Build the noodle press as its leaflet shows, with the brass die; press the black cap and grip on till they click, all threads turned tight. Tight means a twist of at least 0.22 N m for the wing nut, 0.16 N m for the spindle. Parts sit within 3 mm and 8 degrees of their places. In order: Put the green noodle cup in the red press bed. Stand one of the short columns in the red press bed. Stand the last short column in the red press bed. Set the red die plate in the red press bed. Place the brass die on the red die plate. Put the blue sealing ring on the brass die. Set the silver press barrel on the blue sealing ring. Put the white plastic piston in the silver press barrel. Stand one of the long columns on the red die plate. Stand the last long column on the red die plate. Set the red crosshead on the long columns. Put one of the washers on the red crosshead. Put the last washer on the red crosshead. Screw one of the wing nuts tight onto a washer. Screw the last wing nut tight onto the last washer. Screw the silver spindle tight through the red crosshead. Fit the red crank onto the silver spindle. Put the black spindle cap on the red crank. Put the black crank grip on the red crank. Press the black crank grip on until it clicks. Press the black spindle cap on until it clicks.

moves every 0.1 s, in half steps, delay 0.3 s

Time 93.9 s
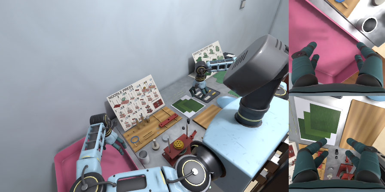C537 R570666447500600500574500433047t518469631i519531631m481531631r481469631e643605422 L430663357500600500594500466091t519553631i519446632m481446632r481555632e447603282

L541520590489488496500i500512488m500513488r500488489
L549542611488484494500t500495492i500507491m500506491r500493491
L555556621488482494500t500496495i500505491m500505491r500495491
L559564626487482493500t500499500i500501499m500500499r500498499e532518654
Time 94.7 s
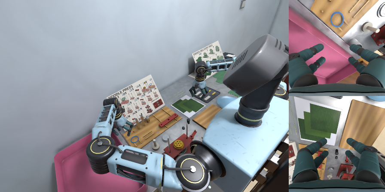C537 R570666447500600500574500433047t518469631i519531631m481531631r481469631e643605422 L443669386507599488598491481054t519535619i519464621m481464620r481536621e451603318

L511620517500496500500t500502500i500498499m500497499r500502499
L502608503i500494499r500506499
L500584497
L498558497
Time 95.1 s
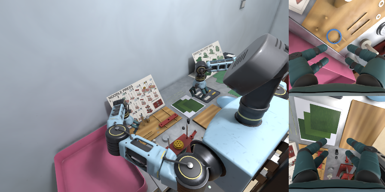C537 R570666447500600500574500433047t518469631i519531631m481531631r481469631e643605422 L447688396510598485598488486037t519528616i519475617m481475617r481526617e457613331

L500534497
L500516497
L500506497
L500502497
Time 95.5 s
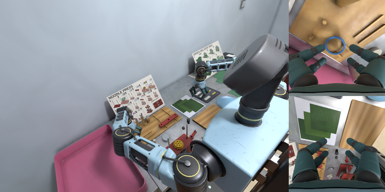C537 R570666447500600500574500433047t518469631i519531631m481531631r481469631e643605422 L447700396510598485598488486052t519534617i519466617m481466617r481534617e460620334

hold
hold
hold
hold
hold
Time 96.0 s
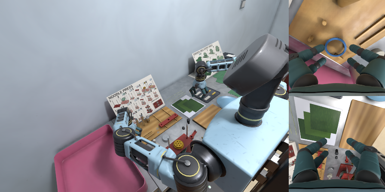C537 R570666447500600500574500433047t518469631i519531631m481531631r481469631e643605422 L447701396510599486598488486052t519534617i519466617m481466617r481534617e460620334

L499498496
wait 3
L501514494
L501530494
L501538494
L500532497
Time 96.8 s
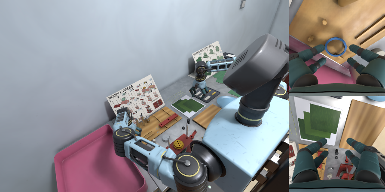C537 R570666447500600500574500433047t518469631i519531631m481531631r481469631e643605422 L447701396510599486598488486052t519534617i519466617m481466617r481534617e460620334

L500520497
hold
Li500498501
L502506496t500493495i500505496m500507495r500494495
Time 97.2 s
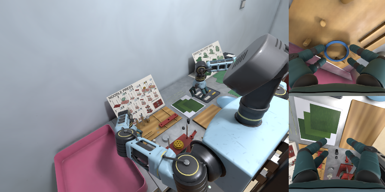C537 R570666447500600500574500433047t518469631i519531631m481531631r481469631e643605422 L447707396509599486598489486051t519534617i519467616m481466617r481534617e461623335

hold
Lt500494495i500505496m500506495r500494495
Lt500497497i500503497m500504497r500496497
Lt499500500i500501500m500500499r500497497
